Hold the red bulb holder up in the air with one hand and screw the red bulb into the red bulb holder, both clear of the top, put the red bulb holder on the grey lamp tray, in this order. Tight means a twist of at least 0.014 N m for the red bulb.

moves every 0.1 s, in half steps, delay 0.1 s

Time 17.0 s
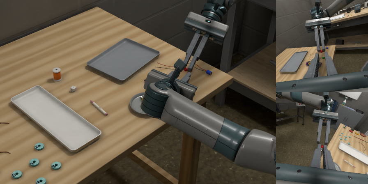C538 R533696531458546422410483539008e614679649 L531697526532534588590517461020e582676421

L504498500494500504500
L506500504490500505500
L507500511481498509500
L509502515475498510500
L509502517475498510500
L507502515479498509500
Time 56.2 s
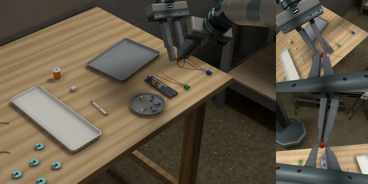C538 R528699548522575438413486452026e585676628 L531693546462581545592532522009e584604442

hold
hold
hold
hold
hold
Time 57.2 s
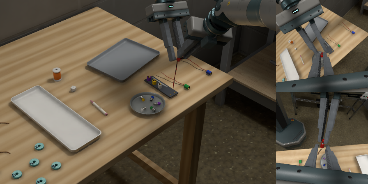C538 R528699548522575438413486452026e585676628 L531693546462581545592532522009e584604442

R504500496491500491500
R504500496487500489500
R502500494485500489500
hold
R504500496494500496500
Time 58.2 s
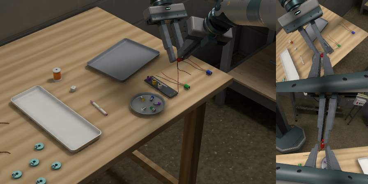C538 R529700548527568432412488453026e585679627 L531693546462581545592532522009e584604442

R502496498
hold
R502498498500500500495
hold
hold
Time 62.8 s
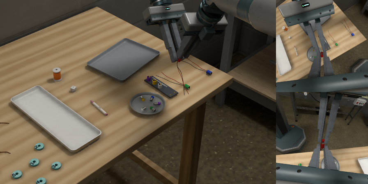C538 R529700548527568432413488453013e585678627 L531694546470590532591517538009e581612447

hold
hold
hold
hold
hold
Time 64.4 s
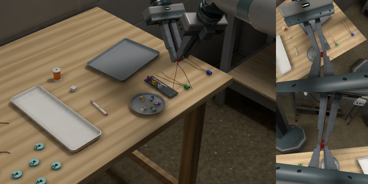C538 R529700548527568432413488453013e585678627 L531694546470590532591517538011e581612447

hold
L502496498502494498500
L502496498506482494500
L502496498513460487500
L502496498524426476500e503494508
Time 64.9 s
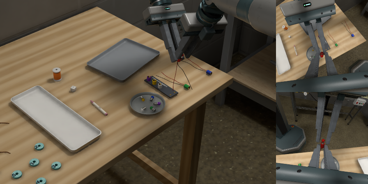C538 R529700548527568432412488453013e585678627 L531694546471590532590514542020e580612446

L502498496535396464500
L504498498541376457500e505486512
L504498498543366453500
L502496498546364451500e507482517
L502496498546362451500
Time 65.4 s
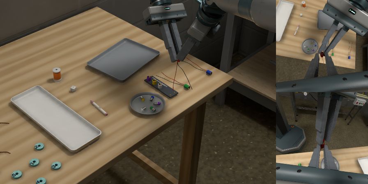C538 R529700548527568432412488453013e585678627 L531693546470590532527476593020e582608448

L502498498546362451500e509480517
L504498498546362451500
L504498498546360451500e511476521
L504498498546358449500e512476523
L502496498548356449500
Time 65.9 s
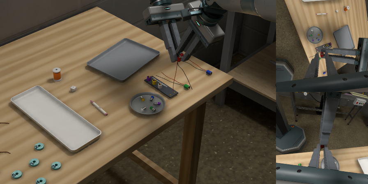C538 R529700548527568432412488453013e585678627 L531694546470590532433456560020e584603451

L502496498548356449500e516472527
L502498498548356449500e518470529
L502498498548356447500e520470533
L502496498548356447500
L504496498548356447500e523470538
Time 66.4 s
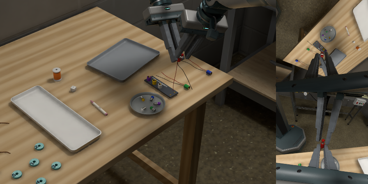C538 R529700548527568432412488453013e585678627 L531694546470590532407480470020e588597455

L504498498548356449500
L502498496546356449500e529468546
L502498498546362451500
L502496498543368453500
L502496498541374455500e512492525
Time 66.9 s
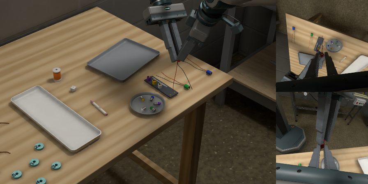C538 R529700548527568432412488453013e585679627 L531693546470590532475525406020e593589463

L502496498539378457500e503500512
L502498496539380457500e496508504
L502498498539380457500e496508502
L504498498539380459500e496508502
L504498498532402466500
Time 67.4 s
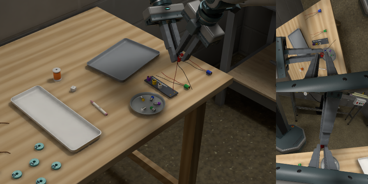C538 R529700548527568432412488453013e585679626 L531693545471590532560543433020e596587466

L504498498521438479488
hold
hold
L502498498500498500497
hold
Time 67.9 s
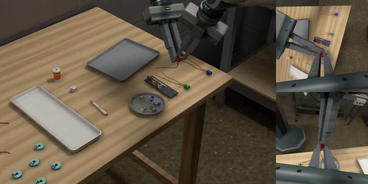C538 R529700548527568432412488453013e585679627 L531694545470590532584541464009e596587467

L502498498491528509500
L502498498476572524500
L502498498465612540500
L504498498457634547500e448564436
L502498498454640551500
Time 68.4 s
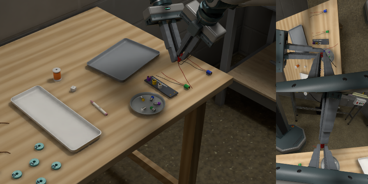C538 R529700548527568432412488453013e585679627 L531694546471590532557543430009e594589464

L502498498454642551500
L500498498454644551500
L502498498454644551500e468556466
L502498498454644551500
L502498498454644551500e479542481
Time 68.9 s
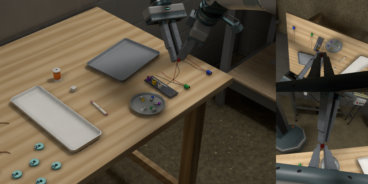C538 R529700548527568432412488453013e585678627 L531694545470590532458517411009e586600453

L502498498454644551500
L502498498454642551500e485534487
L502498498454640549500
L504498498456638549500e489530491
L504498500456638549500
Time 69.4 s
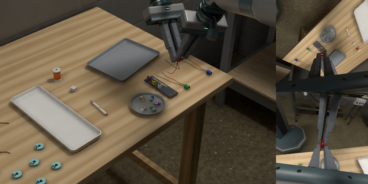C538 R529700548527568432412488453013e585678627 L531694545471590532404473488009e582607449

L504498500456638549500e490526493
L504498498456638549500
L504498498454636549500e492522497
L502498498454636549500
L502498498454638549500e494520498
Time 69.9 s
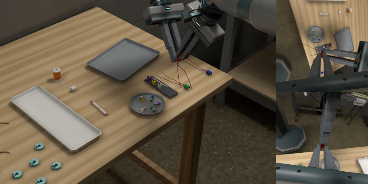C538 R529700548527568432412488453013e585678627 L531694546470590532451457576009e581611447

L502498498456638549500
L502498498456638549500e494518498
L504498498456638549500
L504498498454638549500
L504498498457632547500e496516500
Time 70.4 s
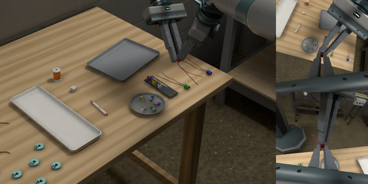C538 R529700548527568432412488453013e585678627 L531694546470590532547485587009e580614446

L502498498467600536500
hold
hold
hold
L504496498500502500500
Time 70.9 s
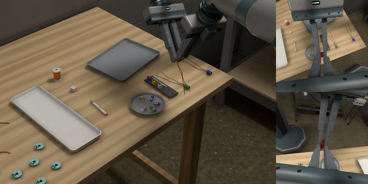C538 R529700548527568432412488453013e585679627 L531694546470590532585510551009e579616445

hold
hold
hold
L502498498500500500511
hold
hold
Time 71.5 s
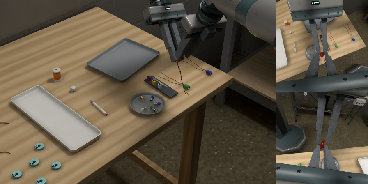C538 R529700548527568432412488453013e585679627 L531694546470590532586510551020e579616445

hold
L504498498502494498500
L504498498506480494500
L504498498515456485500
L502498498526420472500e502498506
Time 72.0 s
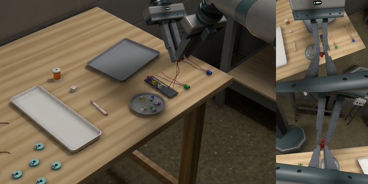C538 R529700548527568432412488453013e585679627 L531694546470590532583508556020e579616445

L502498498537392462500
L502498498541374455500e503492508
L502496498543366453500
L502496498546364451500
L504498498546364451500e501494508
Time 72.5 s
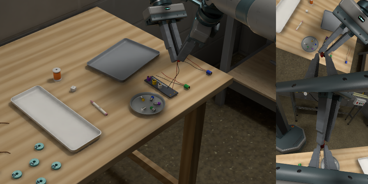C538 R529700548527568432412488453013e585679627 L531694546470590532519473594020e580614446

L504498498546364451500
L502498498543364453500e505486512
L502498498544364451500
L502498498544364451500e505486514
L504498498546364451500
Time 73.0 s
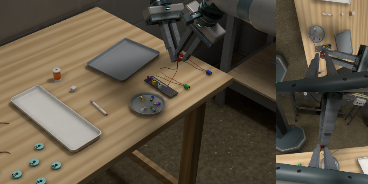C538 R529700548527568432412488453013e585679627 L531694546470590532429457555020e581611447

L502498498546362451500e507482515
L504496498546362451500
L502496498546360451500e509480517
L504498498546358449500
L504498498548358449500e511478521
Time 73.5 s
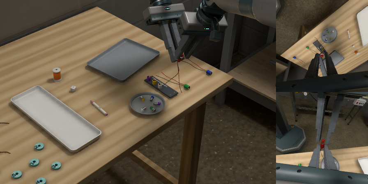C538 R529700548527568432412488453013e585679627 L531694546470590532410484460020e582607449

L502498498548356449500
L502496498546360449500e514474523
L502496498535392460500
L504498498522436477500
hold
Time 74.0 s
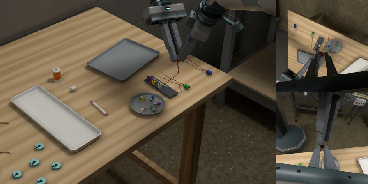C538 R529700548527568432412488453013e585679627 L531694546470590532478526406020e585601453

L502498496
hold
hold
L504498498500500500500
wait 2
L502500498502500502488
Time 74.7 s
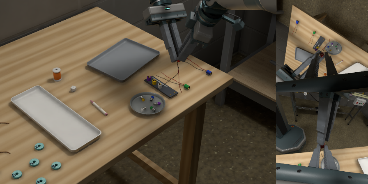C538 R529700548527568432412488453013e585679627 L531694546470590532485529405020e586600453

hold
L502498498
hold
L502498498500502502497
L502498500489532511500
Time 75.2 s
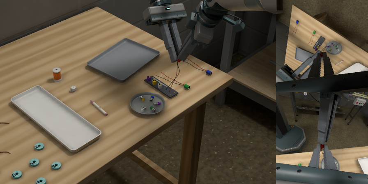C538 R529700548527568432412488453013e585679627 L531694546469589533485529406009e586600453

L502498498476572526500
L502498498463606540500e483534487
L502500498459624545500
L502498498456630549500e485532489
L502498500456632549500
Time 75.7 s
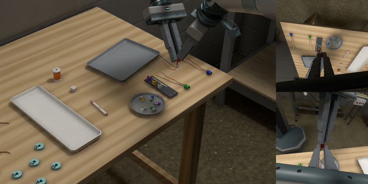C538 R529700548527568432412488453013e585678627 L531694546469589532440508421009e584603450

L502498498454632549500e488528493
L504500498454632549500
L502500498454632549500e490526495
L502498500456632549500
L502498500454632549500e492524495
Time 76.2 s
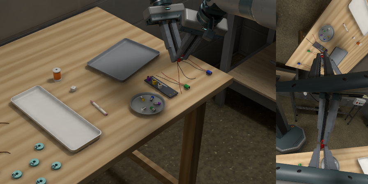C538 R529700548527568432412488453013e585678627 L531694546469589533407464511009e582609447

L502498498454632549500
L502498498454632549500e494520498
L502500498456632549500
L502500498456634549500e494518498
L502498498456634549500
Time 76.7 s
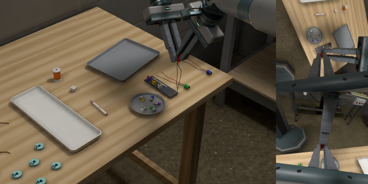C538 R529700548527568432412488454013e585679627 L531694546469589532470459586009e580612446

L502498498454634549500
L502498498454632549500e494520500
L504500498454632549500
L502500498456630549500e496512502
L504498498467600538500
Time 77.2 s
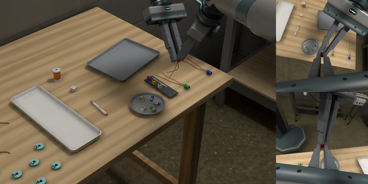C538 R529700548527568432412488453013e585679627 L531694546469590532554488584009e580614445

L502498498480560523500
L502498498491526509500
L502498500
hold
hold
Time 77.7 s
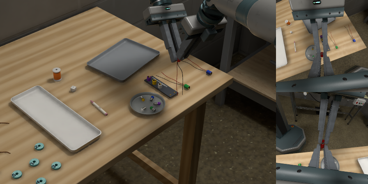C538 R529700548527568432412488454013e585678627 L531694546469589533585510553009e580615445

hold
hold
hold
hold
hold
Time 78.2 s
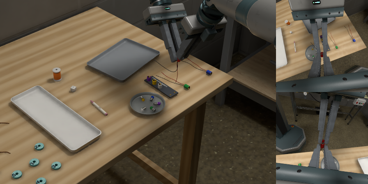C538 R529700548527568432412488453013e585678627 L531694546469590532585510552009e580615445

hold
hold
hold
hold
hold
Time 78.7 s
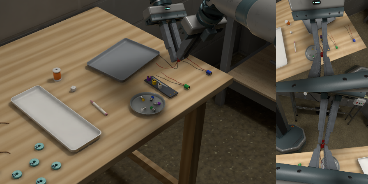C538 R529700548527568432412488453013e585678627 L531694546469590532585510552009e580615445

hold
hold
hold
hold
hold
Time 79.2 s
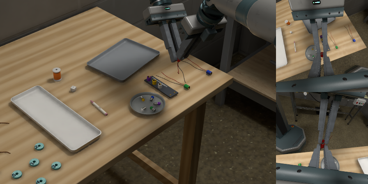C538 R529700548527568432412488453013e585678627 L531694546469590532585510552009e580615445

hold
hold
hold
hold
hold
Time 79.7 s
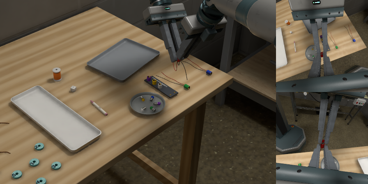C538 R529700548527568432412488453013e585678627 L531694546469590532585510552009e580615445

hold
hold
hold
hold
hold
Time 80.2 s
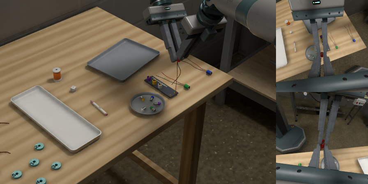C538 R529700548527568432412488453013e585678627 L531694546469590532585510552009e580615445

hold
hold
hold
L502498498500500500515
hold
hold
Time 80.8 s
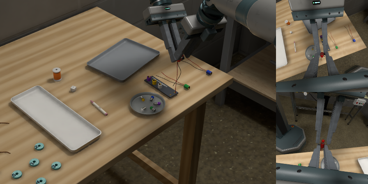C538 R529700548527568432412488453013e585678627 L531694546469590532585510552024e580615445

L504498498
L504496498
L506488494
L511476487500500500519
L518460471
R502496500 L525444454500500500524
R499498508504496504500 L533434436e517456433
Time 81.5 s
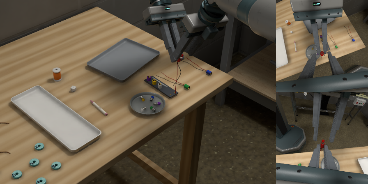C538 R529700548527568432412488453013e585678627 L532692544470590532585510552043e580613443

R493498520507490511500 L533432426e521452425
R483498537513482517500 L529442432
R474500554516474525500 L524458446500500500500
R465500574522466534500e476454492 L516476467
R458500587527460540500e480434503
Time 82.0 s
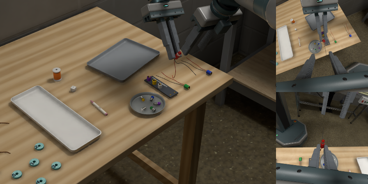C538 R526700553527574438418484446013e583676626 L537680532469589533585510552050e584604430

R453500597529456544500e485422511 L504494494
R453498599531456546500e489428513
R451498601531456546500e499446514
R451498599531456546500e503458514
R453500599531454546500e509472517
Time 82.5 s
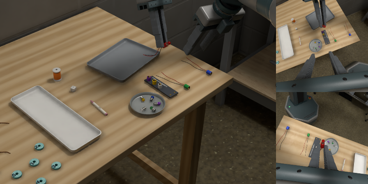C538 R517701571518590460443476421013e581663628 L538679530469589532585510552050e585603428

R453498599531454546500
R453500599533454546500
R453498599533454546500
R453498595531454546500
R455500593529456546500
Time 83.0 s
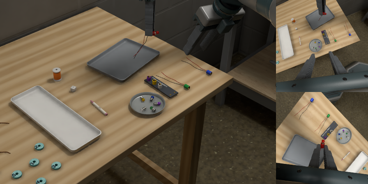C538 R506701591497598482479482404013e585658633 L538679530469589532585510552050e585603428

R462506582525460542500
R467514570524466536500
R476522552518474525500
R484526535513484517500
R493524518505490510500
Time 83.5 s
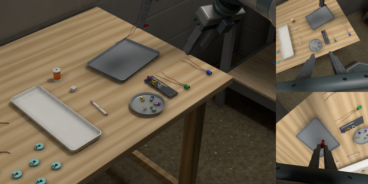C538 R498703607473596495508497400013e593659641 L538679530469589532585510552050e585603428

R498520506
R502510502
hold
hold
hold
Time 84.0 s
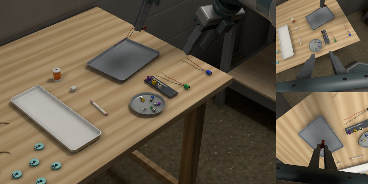C538 R497707610469595496513500401013e596660643 L538679530469589532585510552050e584603428

R498508498
R494522498
R488542497
R482558497
R480570497
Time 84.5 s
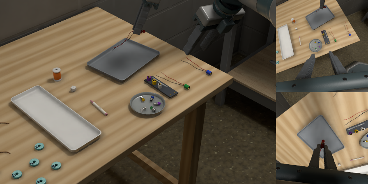C538 R495713610470595496513500401013e595662641 L538679530469589532585510552050e584603428

R484576495
R496574496
R510572499
R520566501e514518507
R524562502
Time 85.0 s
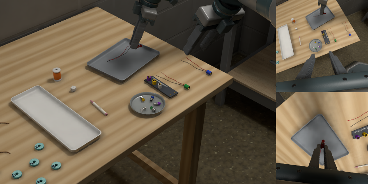C538 R494727609470595496513500401013e594667640 L538679530469589532585510552050e584603428

R520554501
R516546499
R510534499
R508522499
R506512498
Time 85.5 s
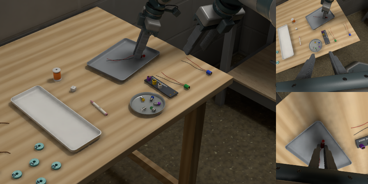C538 R497737610469595496513500401013e598670642 L538679530469589532585510552050e585603428

R504506498
hold
hold
hold
hold
R502498498502500500517
